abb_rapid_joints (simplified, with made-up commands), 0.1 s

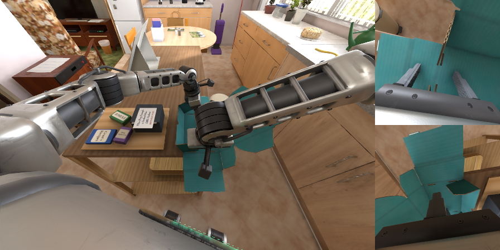R joints 105 3 -113 118 -106 71 -82, 334 33 938, 33 2 -94, -33 94 -10, 0. L joints 72 26 -85 63 -92 65 -37, 568 116 857, 10 -29 -95, -95 -32 0, 80. Torso joints 438. Base. Head 19 50. Camera 110 25 1306, 60 21 -77, 33 -95 0
T_ROB_R: MoveAbsJ [104.8,3.2,-112.9,117.6,-105.6,70.9,-82.3], v10, fine, tool0;
T_ROB_R: g_MoveTo 0.0;
T_ROB_L: MoveAbsJ [72.0,25.9,-84.9,63.2,-92.4,65.5,-36.5], v10, fine, tool0;
T_ROB_L: g_MoveTo 80.1;
Set_torso [437.9];
Set_base [0.0,0.0,0.0];
Set_head [19.0,50.4];

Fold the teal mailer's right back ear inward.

T_ROB_R: MoveAbsJ [106.5,7.6,-119.0,127.6,-113.8,73.5,-76.2], v400, fine, tool0;
T_ROB_R: g_MoveTo 0.3;
T_ROB_L: MoveAbsJ [70.9,25.2,-85.3,62.1,-92.9,64.1,-36.9], v80, fine, tool0;
T_ROB_L: g_MoveTo 80.0;
Set_base [-0.1,0.1,0.0];
Set_head [19.1,50.4];
